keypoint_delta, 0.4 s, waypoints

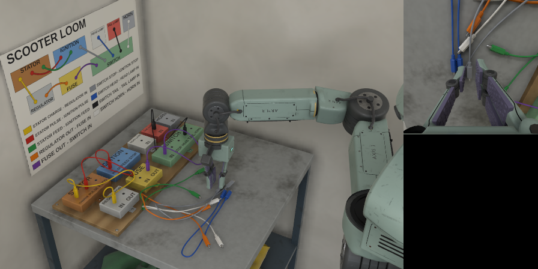R 33 845 1033, 1 100 3, -93 0 37, 17. Base. Camera 892, -1 56 83, 100 1 0

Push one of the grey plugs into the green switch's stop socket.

R500507500500499500500499500 B500500500
